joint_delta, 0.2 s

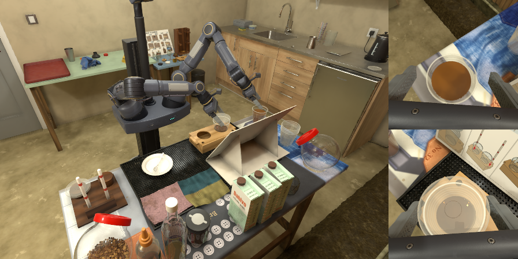R joints -8 65 55 90 87 -48 49, 497 205 125, 43 48 -77, 74 -67 0, 96. L joints 42 18 25 106 92 -39 89, 495 490 143, 44 50 -74, 75 -66 0, 107. Torso joints 459. Base. Camera 1276 -491 782, -68 45 -58, 55 84 0

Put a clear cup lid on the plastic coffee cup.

R501508490506483510514494 B500500500
